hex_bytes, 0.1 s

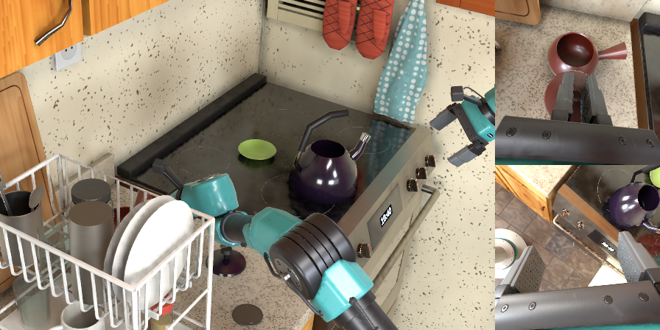R 486 770 1340, -64 76 10, -24 -32 92, 94. L -146 971 1314, -70 56 45, 54 -1 84, 14. Camera 1092, 3 54 84, 100 -6 0

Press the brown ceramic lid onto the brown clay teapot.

8008008008008008000008417FA898800800800FFF
